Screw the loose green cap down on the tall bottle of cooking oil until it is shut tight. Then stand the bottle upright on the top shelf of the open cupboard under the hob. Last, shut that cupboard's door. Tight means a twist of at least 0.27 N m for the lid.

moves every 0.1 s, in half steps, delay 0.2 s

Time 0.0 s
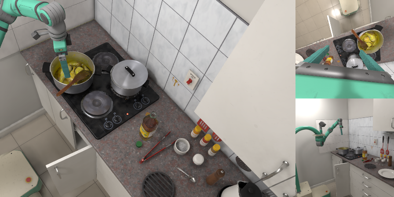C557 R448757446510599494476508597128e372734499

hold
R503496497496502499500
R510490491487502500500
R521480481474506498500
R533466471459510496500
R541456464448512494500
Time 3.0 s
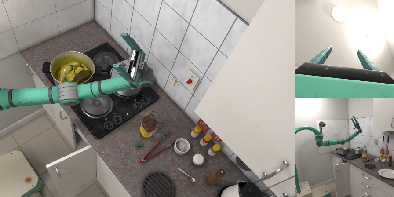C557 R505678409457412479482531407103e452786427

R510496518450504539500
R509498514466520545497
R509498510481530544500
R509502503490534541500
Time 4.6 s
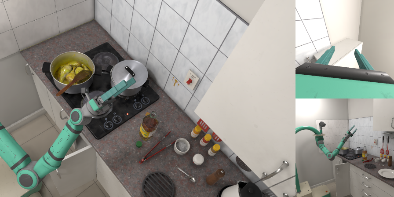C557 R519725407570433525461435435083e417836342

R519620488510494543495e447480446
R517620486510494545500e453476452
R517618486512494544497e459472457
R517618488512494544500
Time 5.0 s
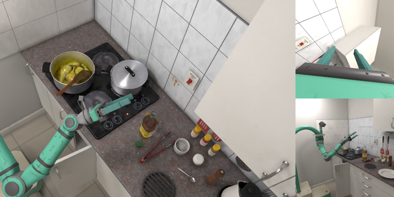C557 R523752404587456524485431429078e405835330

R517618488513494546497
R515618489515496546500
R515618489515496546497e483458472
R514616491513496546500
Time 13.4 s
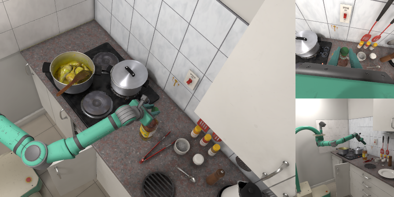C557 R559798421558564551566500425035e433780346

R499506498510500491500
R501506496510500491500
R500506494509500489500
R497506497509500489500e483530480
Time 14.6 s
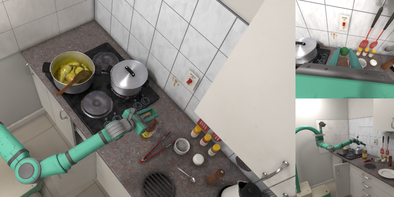C557 R558803419569540560566500425035e425799336

R508506504
R508506506496500506500
R506506506485500518500
R504506505476500524500
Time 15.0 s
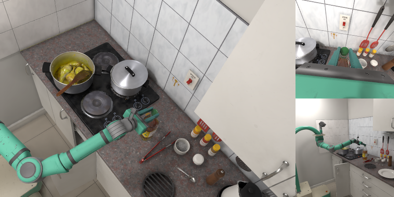C557 R559804421569541560566500425035e426800337

R504506505475500527500e534418541
R503506501480502523500
R497506499
R497508497
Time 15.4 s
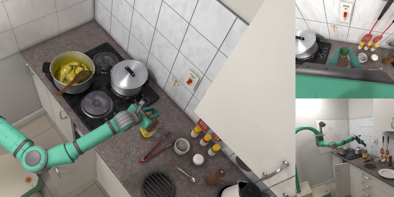C557 R560806422560561552566500425035e432787344

R497510497
R497510499
R500514500
R500500500
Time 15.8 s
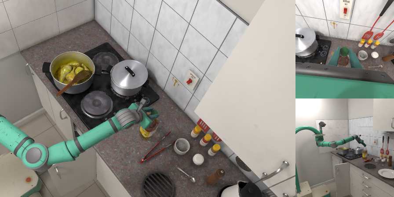C557 R560807421558564550565500424035e433784346

hold
R503500501
hold
hold
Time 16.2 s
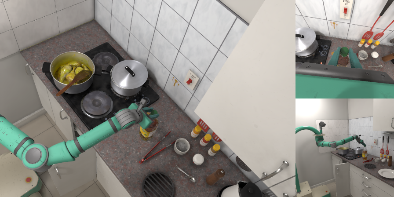C557 R560807421558564550565500424035e433784345

hold
R500502500500512500500
R502504499500526500500
R502506499500540500500
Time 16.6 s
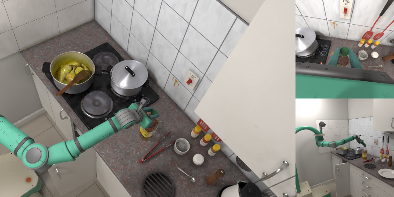C557 R560807421559564550564500423035e433784346

R503506497498552501500e494442502
R501508497499558503500e504438520
R503508497499562503500e517448539
R503508495499564503500e529458556
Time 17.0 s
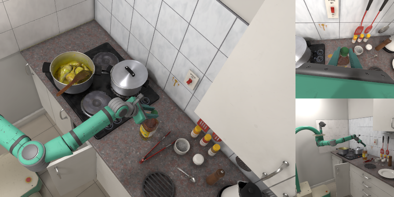C557 R560807420572564528536500407035e431776344

R503508495501564502500e537468570
R503508495500564500500e542476583
R501508496498566501500e546482597
R501508496500566500500e545492607
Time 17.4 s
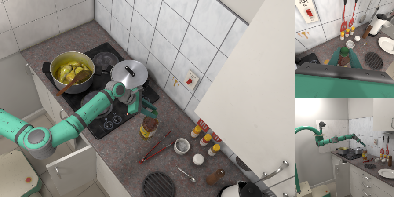C557 R560807420577564497496501400035e436767355

R501508496501566502500e544500616
R501508496501564502500e541508626
R499508496500564500500e535516634
R497508497500560500500e528522638
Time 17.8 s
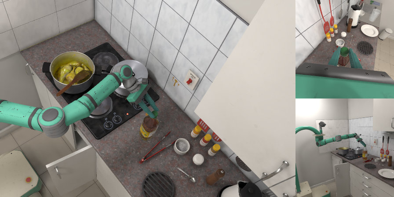C557 R560807419564564458445501417035e445764377

R497508499500554500500e518526639
R497506499500540500500
R497506499500528500500
R499504498500522500500
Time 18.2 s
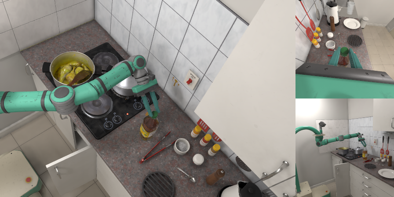C557 R560807418541564435415500447035e451767406

R498502501500518500520
R497502499500510500500
R499502498500504500500
hold
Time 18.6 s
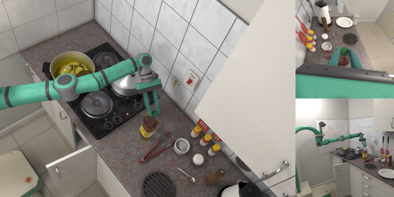C557 R559807418531564430409500459037e451771426

R501500504500498500500
R502498499500490500500
R502498499500480500500
R501500497500470500500
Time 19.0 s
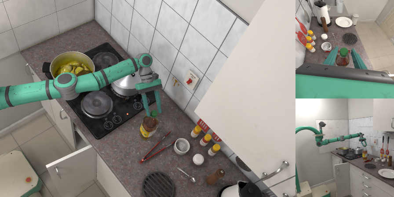C557 R559807418531564430408500460055e450772428

R503500501500460500500e494472372
R503498501500452500500e486472372
R501500502501444502500e477478364
R501500502503434501500e466484355
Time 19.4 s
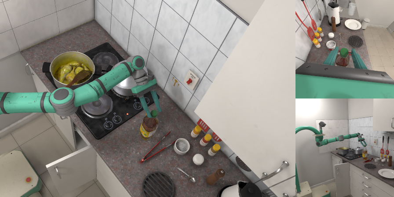C557 R560807418548563440422500438055e451767404

R503500503503428501500e457492354
R501500504501426502500e451502367
R502500506501424502500e448514378
R502500506503424501500e450524392
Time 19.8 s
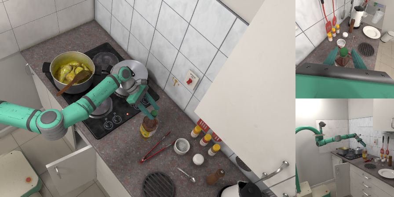C557 R560807419571564470461500408055e444764374

R501500504502428499500e455532412
R499498504502432499500e464526434
R501500504500436500500e475526454
R501496502502440499500e488540470
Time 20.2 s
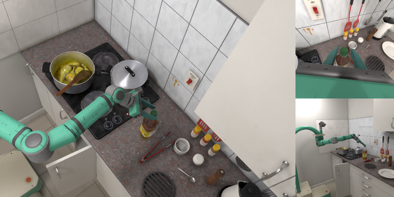C557 R560808420575565511515499401055e434768351

R501498502502444499500
R501498502502452499500
R501500504500464500500
R501500502500480500500
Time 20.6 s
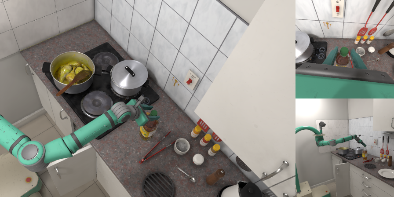C557 R560807420565565539551500414055e431776344

hold
hold
hold
hold
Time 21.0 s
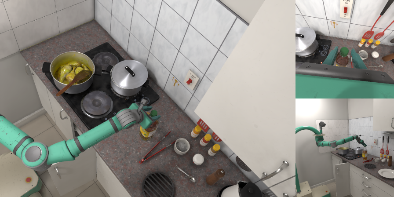C557 R560807421558565550566500424055e433782346

hold
R501500502
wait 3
R500500500500500500460
R500500500500500500460
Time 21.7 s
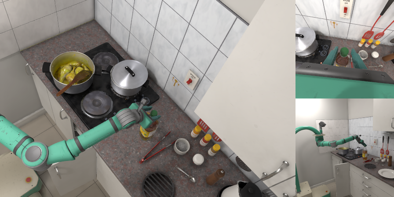C557 R560807421558565550565500424055e433782346

R500500500500500500460
R500500500500500500490
R500500500499506498490
R500502500499518498490e490478489
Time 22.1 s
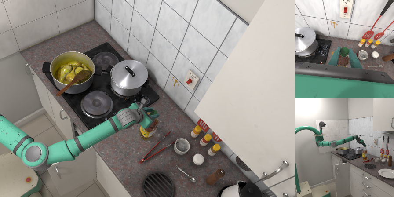C557 R560807421558565550565500424035e433782346

R502504499500532500500e486458490
R502506499500546500500e491456497
R501508497500556500500e503468510
R501508497499560503500e516468529
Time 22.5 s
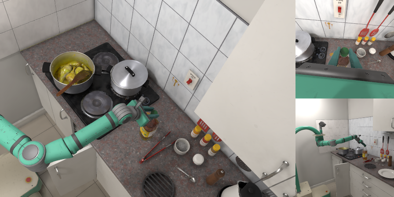C557 R560807421566564539551500414035e431777344

R501508497499562503500e526464548
R501508496501564502500e533466563
R501506496501566502500e540472578
R501506496500566500500e544480591
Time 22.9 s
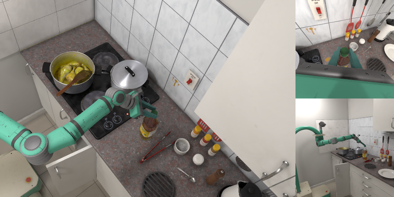C557 R560807420577564506508500400035e433769349

R501506496500566500500e545488601
R501506496501564502500e544496612
R499506496501564502500e541504621
R499506496500566500500e538512631
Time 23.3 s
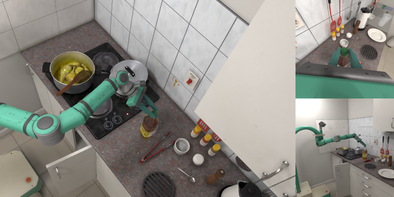C557 R560807419571564470461500408035e442764368

R497506499500562500500e532518637
R497506499500558500500e522524640
R495506497500548500500
R496504499500534500500
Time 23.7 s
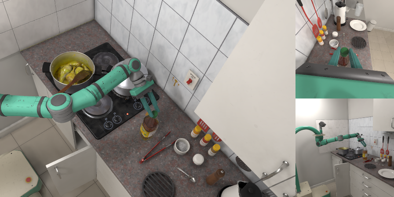C557 R560807419549564441423500436035e450766395

R499504498500524500500
R500502500500520500500
R498502501500514500520
R496502501500506500500
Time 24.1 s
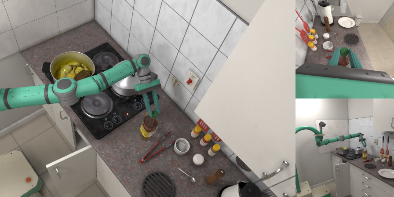C557 R560807418533564431410500457035e451770419

hold
hold
R503498501500496500500
R503498501500486500500
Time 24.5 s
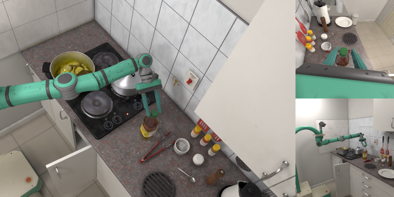C557 R559808418530564429408500461055e450772428

R502500499500476500500
R501500497500466500500
R503498501500458500500e491472375
R502498499501452502500e483472375
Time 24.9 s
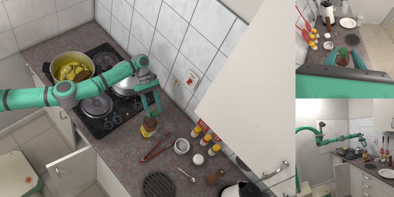C557 R560808419539564434414500449055e451770415

R501502504503442501500e473478366
R501500504503432501500e463484354
R501500504501426502500e454494357
R501500504501426502500e451506369
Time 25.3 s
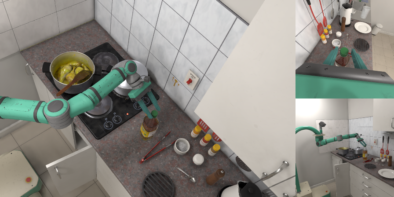C557 R560808419562564455441500419055e448764387

R501500504503426501500e449518382
R502500506503426501500e452526398
R501500504500428500500e458532417
R501500504500432500500e465526438
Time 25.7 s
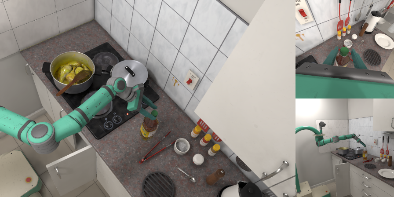C557 R560808420576565494492500400055e438765359

R501498502502436499500e476530457
R501496504502440499500e490546474
R501498502502448499500e503556491
R499500503502456499500e509550503
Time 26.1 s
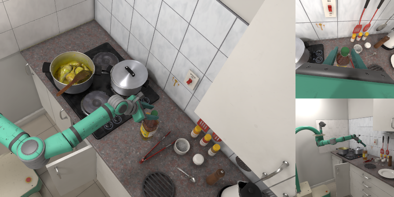C557 R560808421569565531541499409055e431771346

R501500502502468499500
R501500502500484500500
hold
hold
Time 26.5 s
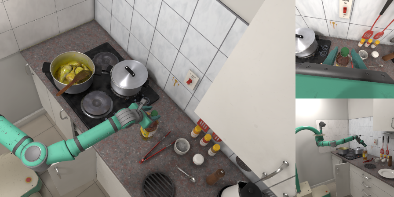C557 R560807421558564550564501423055e432781345

hold
R500500500500500500460
R500500500500500500460
R500500500500500500460
R500500500500500500490
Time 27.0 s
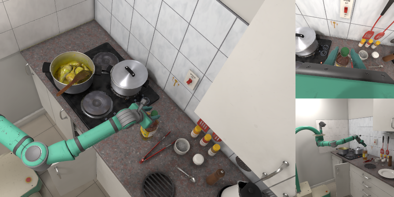C557 R560808421557564550566500425051e433781346

R500502500500506500490
R500508500500516500490
R500514500500526500500
R502520499498532501500
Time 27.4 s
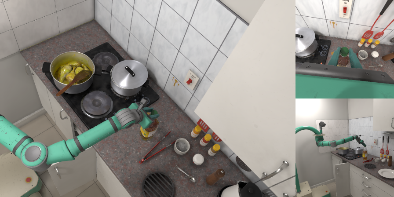C557 R560808421559564549563500422035e432781345

R500526500499536503500e494456502
R500532500497536503500e499456511
R500536500497536505500e509466520
R500536500498536507500e514472529
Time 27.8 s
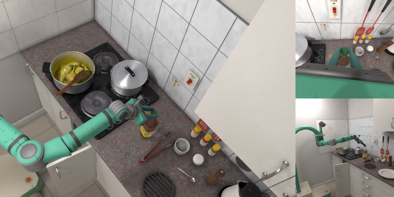C557 R560808421571562533542500409036e430774343

R502536499499536509500
R501536497499536509500
R501536497499536509500
R501536497499538509500e529490550
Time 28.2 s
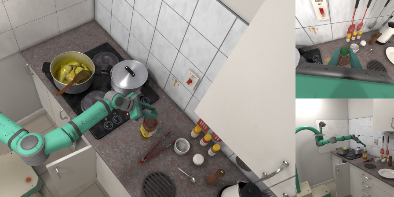C557 R560808420578561513516500401036e431766347

R501536497501538508500e530492553
R501536497501538510500e530498555
R501534496501538510500e532502559
R501534496502538508500e530504560
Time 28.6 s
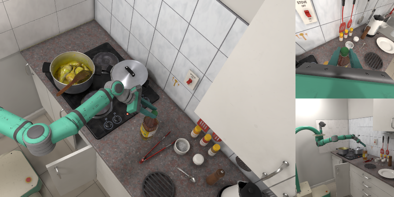C557 R560808420579561494492500400036e436762356

R501532496502538508500
R501532496502538508500
R499530496502538508500
R497530497502538508500
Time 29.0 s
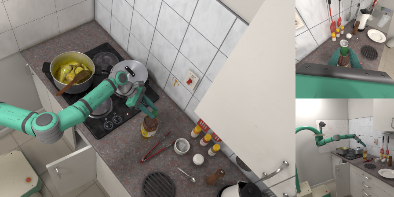C557 R560809420573562471462501407036e441761369

R497530497502538508500
R497530499502538508500e523518579
R497530499504538505500e521518579
R498528501506538504500
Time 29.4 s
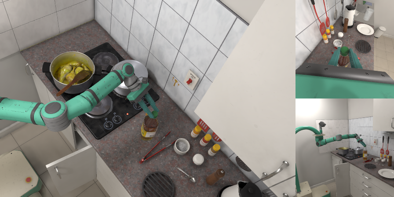C557 R560809419562562452438500421036e447762383

R498528501506536504500
R498528501506534504500
R498528501506530504500
R498528501505524503500
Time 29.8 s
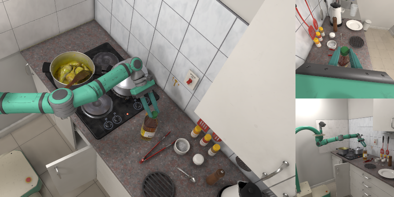C557 R560809418546562437419500441035e450765402

R501528502505520503500
R501528502505520503500
R498528501505516503500
hold
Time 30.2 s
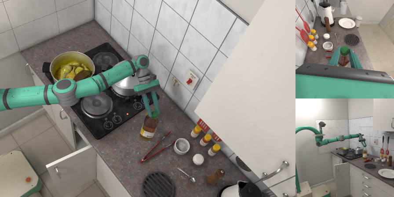C557 R560809418535562430410500456035e451770418

R498528501506504504500
hold
hold
hold
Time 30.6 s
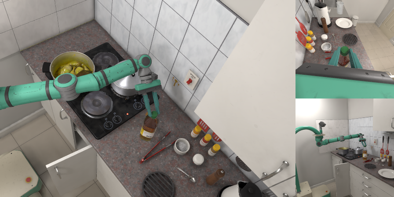C557 R559809418531562428408500461035e451773427

R499516503
R499504503
R499498503505500503500
R498494501503500501540
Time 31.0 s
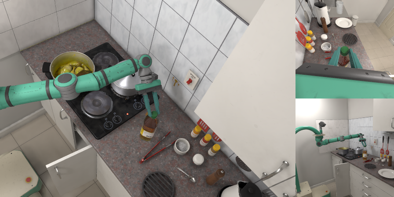C557 R559809418531562428408500461035e450773428

R500492500503500501540
R498492501503500501540
R500500500500500500512
hold
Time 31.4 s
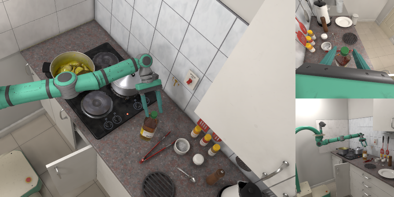C557 R559808419530564430408500461076e450772429

hold
hold
hold
hold
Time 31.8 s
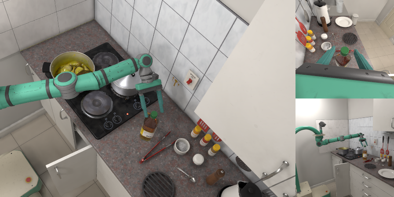C557 R559808418530564429408500461080e450772429

hold
R500498500500490500500
R502498499500478500496
R503496495500468500500e500460376
R503498503500458500500
R501498497503452501500
